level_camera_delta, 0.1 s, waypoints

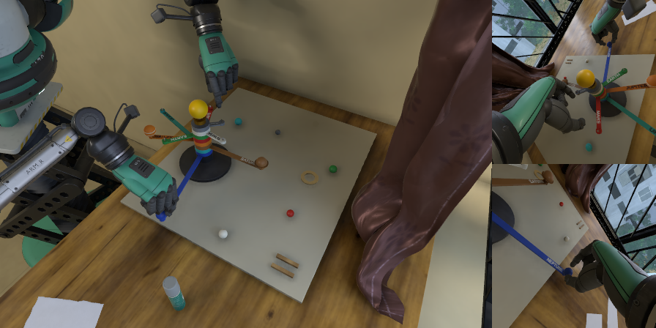R -178 553 378, -4 99 -17, 96 -1 -28, 11, tips 17 29 124, 17 64 126, 7 45 63, -10 43 56, -22 42 51. L -76 456 644, 0 100 1, -35 -1 94, 32, tips 15 -14 125, 15 -79 126, 6 -43 74, -10 -40 66, -21 -39 60. Base. Camera 641, 0 74 68, 100 0 0

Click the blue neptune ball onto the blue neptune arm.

R508468498500500500512t499490500i499510500m500499505r500498504l501498503 L518534536500511500489t500491500i500505500m500500500r500500499l500500500 B500500500
